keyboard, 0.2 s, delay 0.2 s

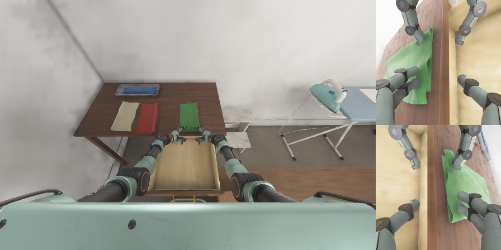R 65 803 478, -56 59 58, 0 -70 71, 62, tips 0 -40 146, 12 39 147, -12 39 146. L -22 804 479, 60 57 56, 1 69 -72, 64, tips 0 41 145, 12 -40 147, -12 -40 147. Base. Head 0 55. Camera 1601, 0 82 57, 100 0 0

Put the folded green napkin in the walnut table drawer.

-
